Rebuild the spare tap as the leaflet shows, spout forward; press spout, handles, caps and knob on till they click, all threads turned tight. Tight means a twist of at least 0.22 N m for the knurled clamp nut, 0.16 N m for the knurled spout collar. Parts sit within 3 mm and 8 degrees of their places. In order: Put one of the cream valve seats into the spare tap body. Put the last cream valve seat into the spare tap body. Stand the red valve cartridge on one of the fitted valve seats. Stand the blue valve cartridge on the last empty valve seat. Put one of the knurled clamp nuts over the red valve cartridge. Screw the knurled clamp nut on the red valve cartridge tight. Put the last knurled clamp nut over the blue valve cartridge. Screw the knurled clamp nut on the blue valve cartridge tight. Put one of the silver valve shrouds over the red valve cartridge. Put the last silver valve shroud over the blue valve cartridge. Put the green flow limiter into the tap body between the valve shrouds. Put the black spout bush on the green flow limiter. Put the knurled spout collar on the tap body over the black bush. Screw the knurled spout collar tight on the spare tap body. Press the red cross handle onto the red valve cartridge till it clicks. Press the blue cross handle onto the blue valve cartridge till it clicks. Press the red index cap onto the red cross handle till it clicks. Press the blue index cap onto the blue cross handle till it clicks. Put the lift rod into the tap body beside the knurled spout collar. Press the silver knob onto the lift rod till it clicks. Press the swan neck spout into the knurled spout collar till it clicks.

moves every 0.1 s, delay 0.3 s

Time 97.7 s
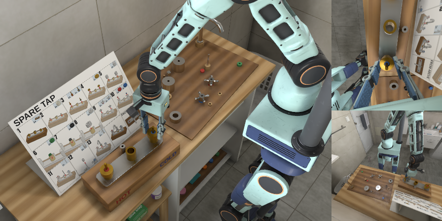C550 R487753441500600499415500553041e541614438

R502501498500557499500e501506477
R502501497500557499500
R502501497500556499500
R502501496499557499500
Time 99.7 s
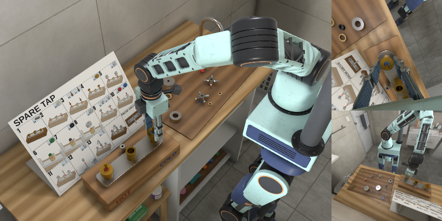C550 R488753442500600501557501418041e543628401

R500500501499496500500
R500500502500476500500e500494508
R500499503500454501500
R500498502500445501500e500486520
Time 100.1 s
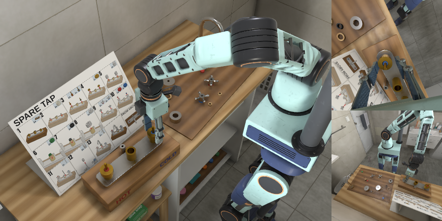C550 R488754441500600500557500418052e543628401

R500499501500444500500
R500500500500444500500
R499500500500443500500
R500499500500443500500e499491519
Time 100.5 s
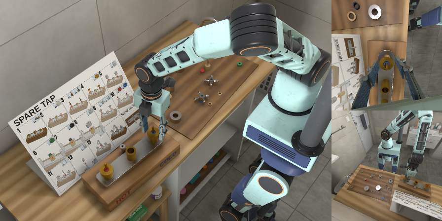C550 R488753442500600500593500463052e543624408

R500500500500443500500
R500500500500443500500
R500500500500444500500
R500500499500444500500
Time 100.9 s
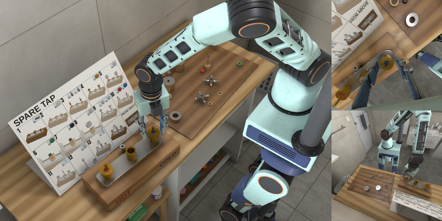C550 R488753442500600500589500546052e542619417

R500500500500444500500e499495518
R500499500500443500500
R500500500500444500500
R500500500500444500500
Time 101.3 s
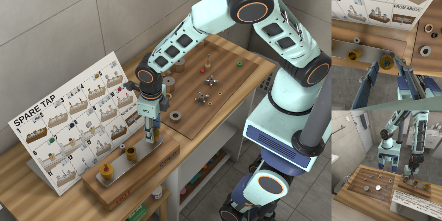C550 R488754441500600500522500597052e542616426

R501500500500444500500
R500500500500444500500e499498516
R500500500500444500500
R500500500500443499500
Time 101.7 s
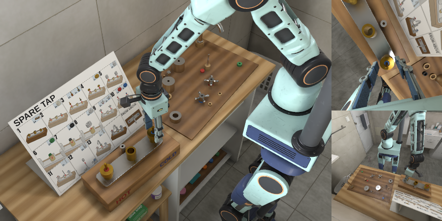C550 R488753441500600500449500586052e542614435

R500500501500444499500
R500500500500444500500
R501500500500444500500
R500500500500445500500e500501515
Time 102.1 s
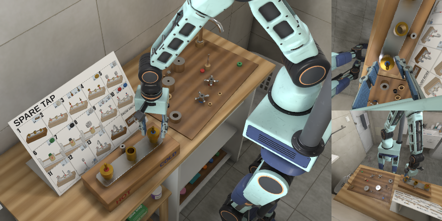C550 R488753441500600500400500505052e541613443

R500500500500448500477
R500500500500468500500
R500500500500489500500
hold
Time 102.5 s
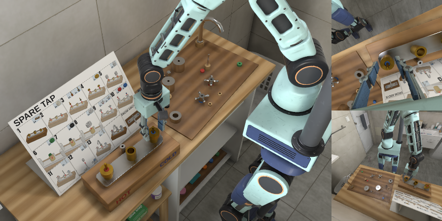C550 R488753441500600500431500428052e541613450

hold
hold
R500500500500505500500
R500500500499525500500
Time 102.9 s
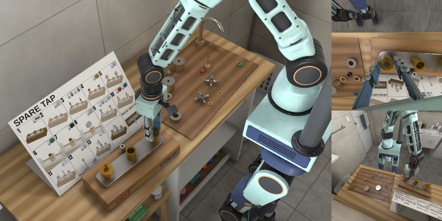C550 R488753441500600500455500411041e541614453

R500500500499545500500
R500500500500554500500
R501500500500556500500e501499479
R501500500500556501500
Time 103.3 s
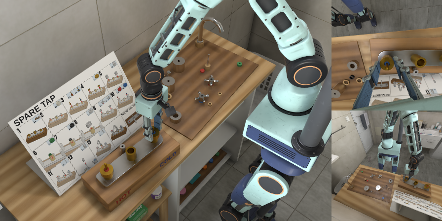C550 R488753441500600500441500419040e541614452

R501500500500556501500
R501500501500557500500
R501500501500557500500
R502500500500556500500e502502479
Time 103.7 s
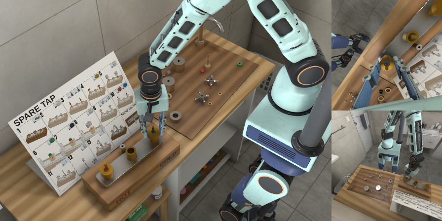C550 R488753441500600500400500491040e541613444

R502500500500556500500
R502500500500556500500
R502500500500556499500
R502500500500557499500e500505477
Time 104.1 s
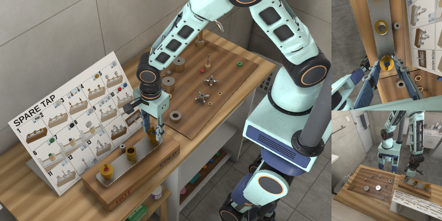C550 R487754441500600499429500570040e541614436

R502500500500556499500
R502500499500555499500
R502500499500556499500
R502500499499557499500
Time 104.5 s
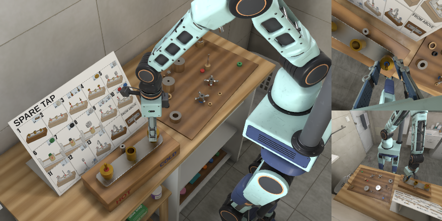C550 R487754442499600500497500600040e542615427

R502500499499556499500e501510477
R502500499500556500500
R501500499500556500500
R501500499500557499500
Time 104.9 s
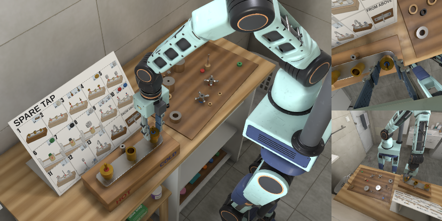C550 R487754442500600500581500559040e542618419

R501500499500556499500
R501500499500556499500e501515477
R500500499500552499500
R500500499500532499500
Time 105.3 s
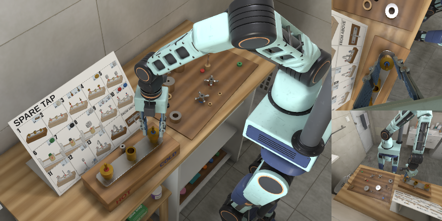C550 R488754442500600500597500476040e542623409

hold
hold
hold
R500500500500500500511
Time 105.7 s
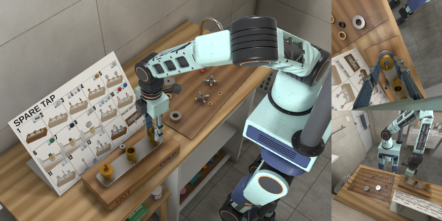C550 R488754442500600500558500419040e543628402

hold
hold
hold
hold
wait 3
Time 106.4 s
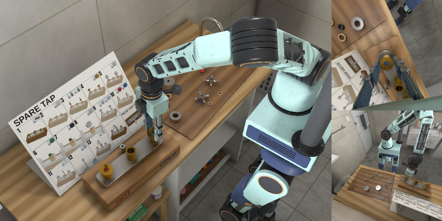C550 R488754442500600500557500418040e543628401

R500500500500487500500
R500500500500464500500
R500500500500449500500e499488517
R500500500500444500500
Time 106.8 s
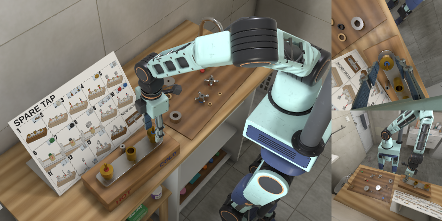C550 R488754442500600500559500420051e543628401

R500500499500443500500
R500499500500443500500
R500499500500443500500e499490520
R500500500500443500500
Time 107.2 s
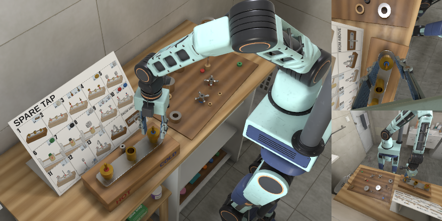C550 R488754442500600500599500483051e543624408

R500500500500443500500
R500500500500443500500e499493520
R500500499500445500500
R500500499500444500500
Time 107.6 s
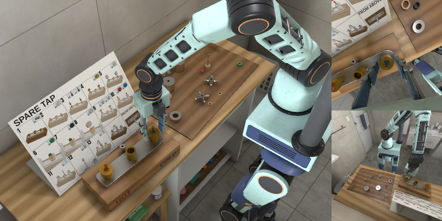C550 R488754442500600500576500565051e542619418

R500500500500444500500
R500500501500444500500e499496518
R500500500500444500500
R500500499500443500500
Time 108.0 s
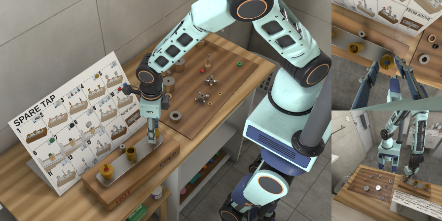C550 R488754441500600500500500600052e542616427

R500500500500443500500
R500500500500444500500
R501500500500444500500e499499516
R501499501500445500500
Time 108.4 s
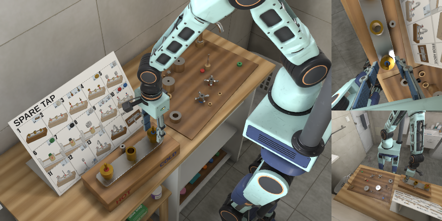C550 R488754441500600500424500565051e541614435

R500500500500444500500
R499500500500444500500
R500500500501444500500
R500500500501444500500
